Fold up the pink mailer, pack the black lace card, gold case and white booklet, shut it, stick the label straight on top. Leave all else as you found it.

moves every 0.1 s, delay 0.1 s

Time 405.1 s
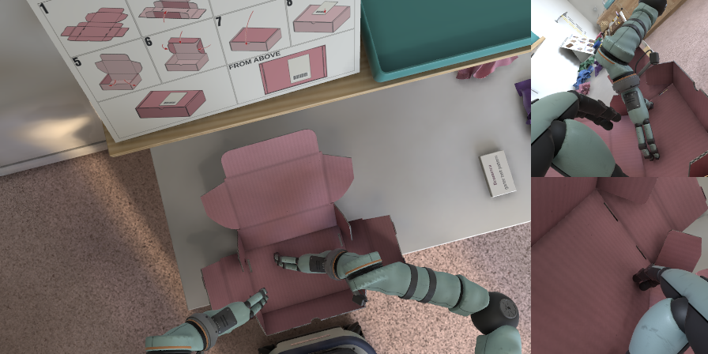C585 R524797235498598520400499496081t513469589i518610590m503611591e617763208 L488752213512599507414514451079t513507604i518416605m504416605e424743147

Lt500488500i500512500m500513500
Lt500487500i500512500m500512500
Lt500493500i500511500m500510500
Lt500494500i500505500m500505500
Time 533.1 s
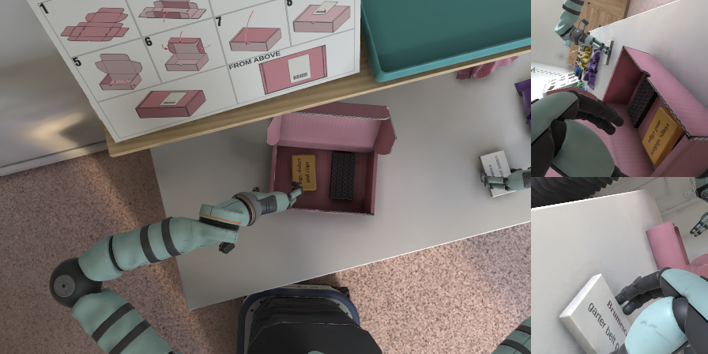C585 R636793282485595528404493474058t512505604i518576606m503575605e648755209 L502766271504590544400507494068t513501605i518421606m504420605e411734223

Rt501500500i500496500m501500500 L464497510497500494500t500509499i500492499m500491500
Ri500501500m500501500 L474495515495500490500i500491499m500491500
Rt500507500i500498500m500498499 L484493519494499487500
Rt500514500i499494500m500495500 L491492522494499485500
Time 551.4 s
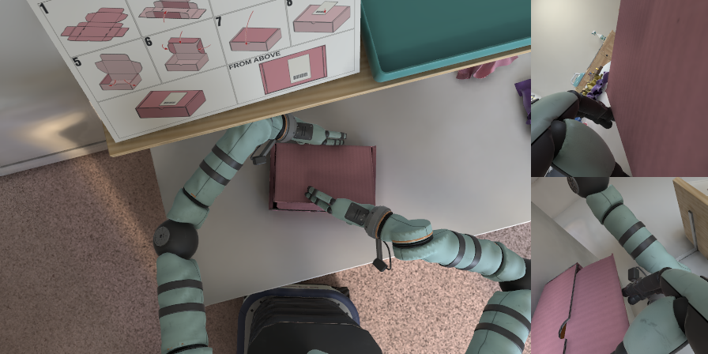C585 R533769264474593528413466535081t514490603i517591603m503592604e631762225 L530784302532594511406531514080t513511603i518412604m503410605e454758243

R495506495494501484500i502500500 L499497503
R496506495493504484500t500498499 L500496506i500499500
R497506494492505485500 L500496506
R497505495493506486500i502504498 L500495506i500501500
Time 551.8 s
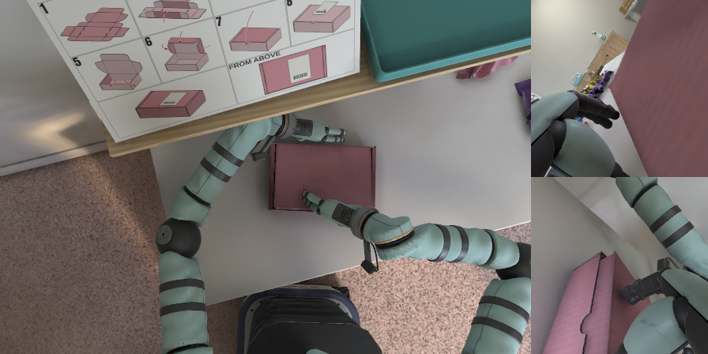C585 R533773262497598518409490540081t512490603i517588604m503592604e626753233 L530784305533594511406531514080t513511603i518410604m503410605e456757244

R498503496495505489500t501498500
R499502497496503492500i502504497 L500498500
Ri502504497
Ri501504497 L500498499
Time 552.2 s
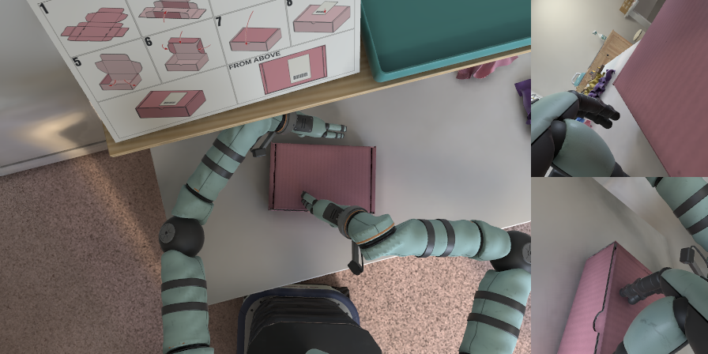C585 R532775261513599511411506546081t513487602i518590604m503592604e620745239 L530783306533594511406531514080t513511603i518411604m503410605e457756245

Ri501504497
Ri501504497
R500498499i501505496m501499501 L500497498
R499492498i501506496e502483498 L500490498e509496497
R499484498501500500500i500504497e503463496 L499483498501500500500e518492493
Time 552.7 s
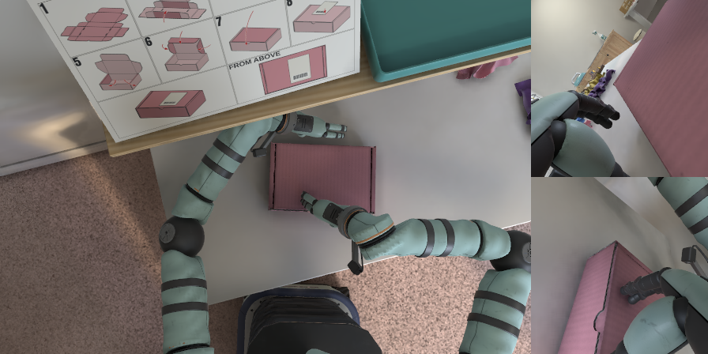C585 R532775261513599510411506546081t513487602i519593602m503592604e619745239 L530783306532594511406531514080t513511603i518411604m503410605e457756245

R500482498i499499501e503459494 L500482497e523488491
R500489498500500500500i499495503e502470495 L500490497e522491493
R500498500499500500500i499495503e500485498 L500500499499500500500e517499497
Rm499500499
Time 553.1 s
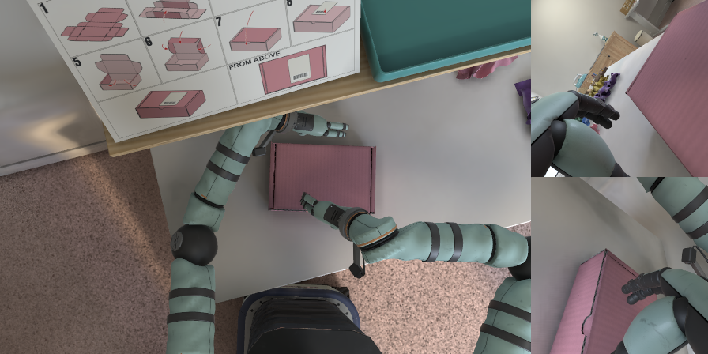C585 R532769260513599512411506546081t513487602i518593602m504591605e620729237 L530776306533594511406531515080t513511603i518411604m503410605e464752242

hold
hold
hold
R504497500500500503500t500505501i500496501m500497501 L498491496500499501500
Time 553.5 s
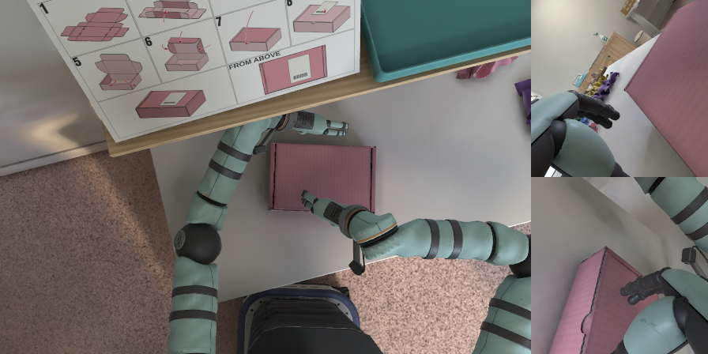C585 R532770261513599511411506546081t513487602i518591603m503591604e621728237 L530778306533594511406531515080t513511603i518411604m503410605e466753241

R509498504500501506500t500510502i500491502m500491501 L496485496500497501500t500497501m500502500
R515498508500502510500t500512502i500489502m500489501 L493482494499493502500t500492501i500505501m500508500
R521497511500503514500i500491501m500489501 L490482490498490503500t500489501i500508501m500512500
R525496513500504516500t500510500i500490500m500488500 L487486485497488504500t500490500m500513500
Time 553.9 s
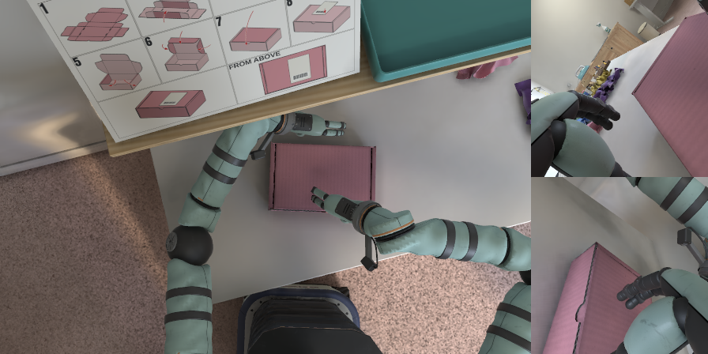C585 R537769264501599510412496548072t513497604i518582605m503582605e627730233 L528772305529595512404529507080t513506604i518413604m503415605e462754241

R527496514500504517500t500512500i500488500m500488500 L484491482495486505500t500488500i500509501m500513500
R526497514500503517500t500511500i500488500m500488500 L483494481494484505500t500488500i500512500m500512500
R526497515500503517500t500511500i500489500m500490500 L483496481494484505500t500487500i500514500m500512500
R526497515500504518500t500504500i500498500m500499500 L483496482495485506500t500488500i500513500m500511500
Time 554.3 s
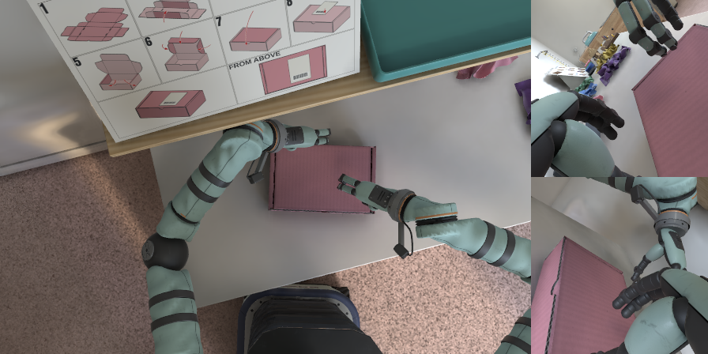C585 R548768271476597510419474552047t513509605i518568605m503569605e640736221 L521769297519598511404521483052t513493604i518426605m504430605e449756237

R526497514501504518500t499500500i500499500m500499500 L483496482495485506500t500496500m500505500
R526498514501504517500t500503500i500498500m500497500 L483495482494484505500t500497500i500505500m500504500
R525498514500504517500t500505499i500495499m500496499 L483496482494484506500t500498500i500504500
R525498514500504518500t500501500i500498500m500498500 L483496482494484506500t500498500i500501500m500501500
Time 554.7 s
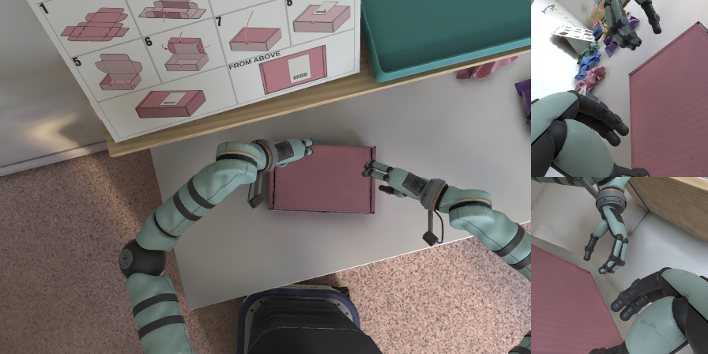C585 R559767278452587512432454557040t513513605i518565605m503565605e648741210 L513768289508599507410511459035t513485604i518436605m504438605e438755234

R525498515500504518500t500502500i500498500m500499500 L483496483495485505500t500493499i499505500m500503500
R525498515501504517500t500507499i500495500m500497500 L486497487496488504500t500499500i499500500m500500501
R523499514502505515500t500503500i500498500m500499500 L490498490496491503500t500494499i500504500m500502500
R518501514504507511500t500499500i500501500 L495497494498495502500t500501500i500499500m500499500
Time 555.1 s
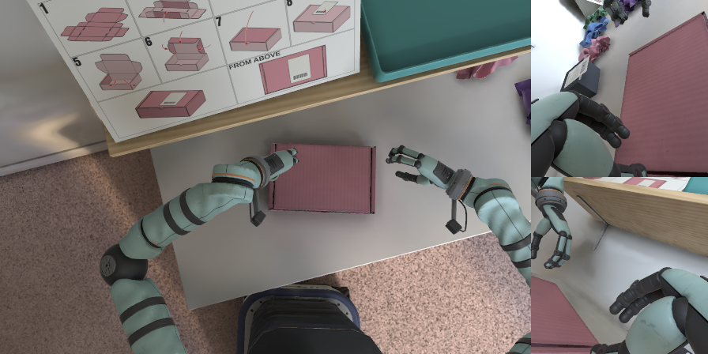C585 R570766285431571516450438561031t513518604i518561605m503562605e648755202 L506767283500600501420501440029t513481604i517439605m504440605e430750231

R513502514505509506500
R509503514507512502500t500497500 L499498499i500499500
R506504514509514499500t500499500
R504504514509515497500
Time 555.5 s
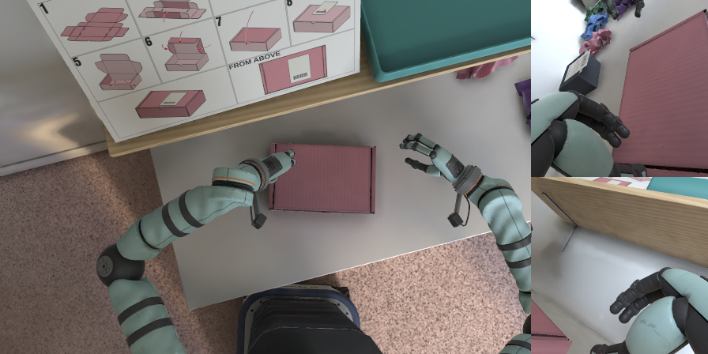C585 R576768292430563533465429561035t513515604i518563605m503563605e645764199 L506767282499600500421499438030t513481604i518439605m504439605e429749231

R503504515509516496500
R503505515510516496500
R503505514510515497500
R503504514509515497500e506475516
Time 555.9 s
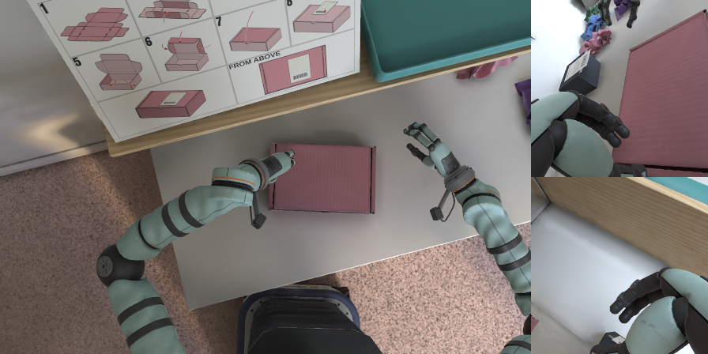C585 R578771300444560557475422557035t513515604i518563605m503563605e645764199 L506767282499600500421499438030t513482604i518439605m504439605e429749231

R504503515509515497500e501480517 Le504504501
R506505516509516497500e494495515
R505505516509515497500
R503505517509514497500
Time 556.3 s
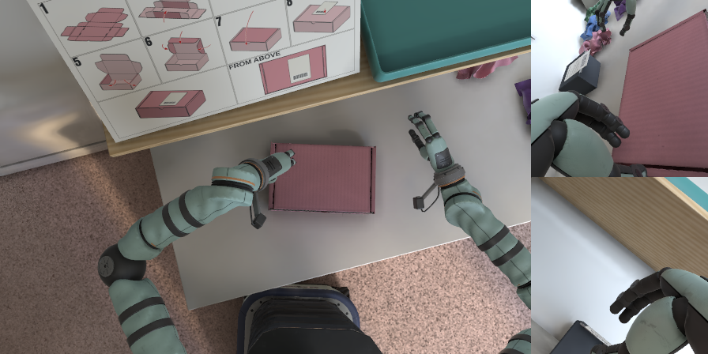C585 R580773308461552576484415550035t513515604i518563605m503563605e645757205 L506767282499600500421499438030t513482604i518439605m504439605e430749231

R502505519508514497500
R500504524506511498500
R497504528504506499500
R497503524502503499500
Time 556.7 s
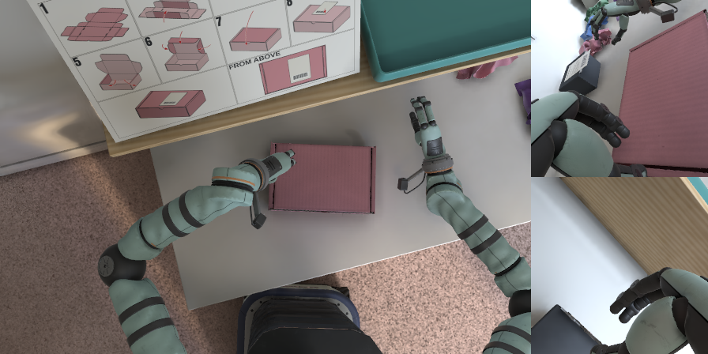C585 R581776319477545587489410543035t513515604i518563605m503563605e637764210 L506767282499600500421499438030t513482604i518439605m504439605e430749231

R497501517
R498499508
hold
hold
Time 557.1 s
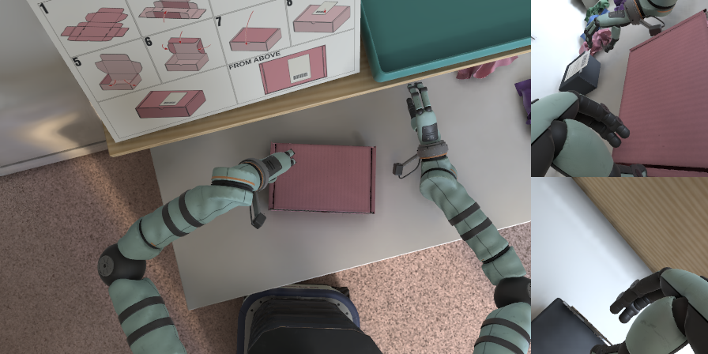C585 R581777325479544587489410542035t513515604i518563605m503563605e630765215 L505767282499600500421499438030t513482604i518439605m504439605e430749231

R500498499
R500498500
R498498504500501500500
R497498510500503500500
R496498517500504500500
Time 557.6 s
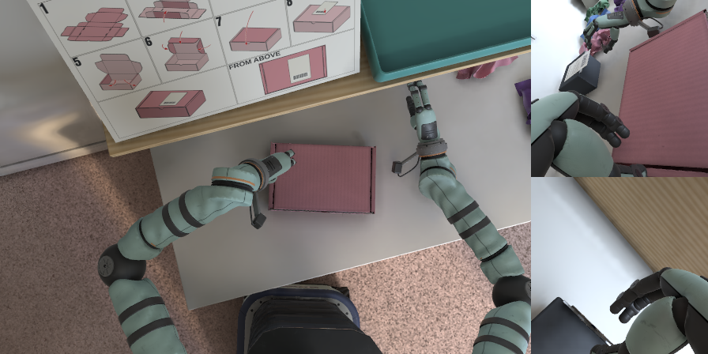C585 R580777327480544588490410543035t513515604i518563605m503563605e629765216 L506767282499600500421499438030t513482604i518439605m504439605e430749231

R495499522500505500500t500503500i500497500m500498500
R495499521500505500500t500505500i500495500m500495500
R495498517
R497498511500501500500t500504500i500495500m500495500
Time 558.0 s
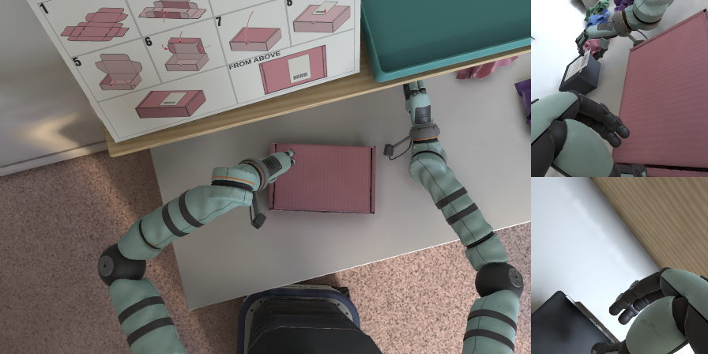C585 R578777337486544589493410543029t513518604i518560605m503560605e621765222 L505767282499600500421499438030t513482604i518439605m504439605e430749231

R499498505t500504500i500495500m500495500
R500497501i500495500m500495500
Rt500504500i500495500m500495500
Rt500504500i500495500m500495500
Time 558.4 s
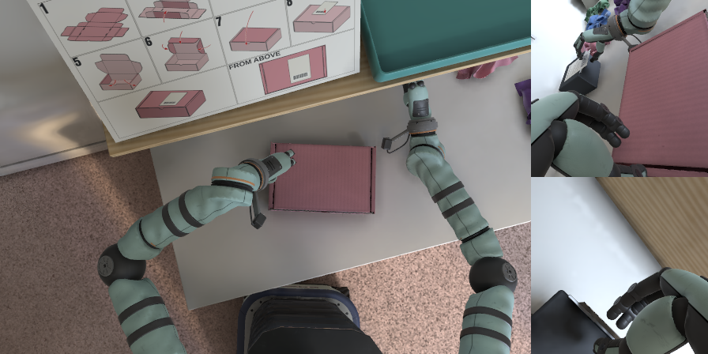C585 R578777340486544589493410543019t513522604i518554605m503554605e617764225 L505767282499600500421500438030t513482604i518439605m504439605e430749231

Rt500504500i500495500m500495500
Rt500504500i500495500m500495500
Rt500504500i500495500m500495500
Rt500504500i500495500m500495500
